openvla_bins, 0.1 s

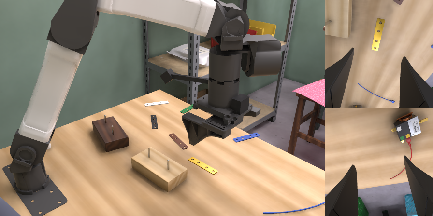R 364 161 417, 2 88 48, -64 -36 68, 75. L 89 53 690, 4 88 48, 71 -36 60, 75. Camera 468, -2 -88 -48

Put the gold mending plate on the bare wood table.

128 128 128 128 128 128 255 128 126 127 128 128 128 253
